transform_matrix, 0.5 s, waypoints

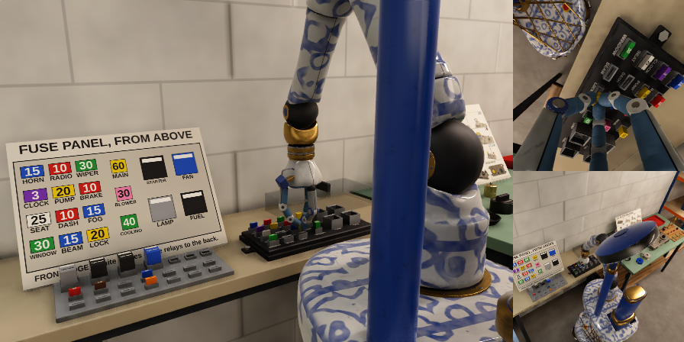R 402 60 59, 0 0 -100, 98 20 0, 2, tips 0 -11 146, 6 4 144, -6 4 144. Base. Camera -384 394 376, 94 -27 -22, -29 -96 -3
matrix: -0.197 0.980 -0.003 0.402 0.980 0.197 -0.004 0.060 -0.003 -0.004 -1.000 0.059; gripper: 0.002; thumb: 0.000 -0.011 0.146; index: 0.006 0.004 0.144; middle: -0.006 0.004 0.144
base: 0.000 0.000 0.000

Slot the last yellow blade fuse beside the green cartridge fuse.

matrix: -0.196 0.981 -0.003 0.403 0.981 0.196 -0.005 0.061 -0.004 -0.003 -1.000 0.054; gripper: 0.001; thumb: 0.000 0.008 0.135; index: 0.000 -0.010 0.137; middle: -0.001 -0.009 0.138
